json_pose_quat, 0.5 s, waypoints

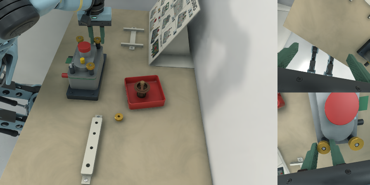R 461 -211 125, 1 0 -100, -96 29 -1, 27. L 471 81 233, 0 0 -100, 0 -100 0, 110. Base. Camera 337 -944 661, 26 61 -75, 94 -33 5
{"right": {"position": [0.461, -0.211, 0.125], "rotation": [0.001, -0.597, 0.802, -0.003], "gripper": 0.027}, "left": {"position": [0.471, 0.081, 0.233], "rotation": [0.000, 1.000, 0.000, 0.000], "gripper": 0.110}, "base": [0.000, 0.000, 0.000]}

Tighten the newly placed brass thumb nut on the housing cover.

{"right": {"position": [0.460, -0.210, 0.127], "rotation": [0.003, -0.881, 0.473, -0.004], "gripper": 0.042}, "left": {"position": [0.471, 0.082, 0.234]}}
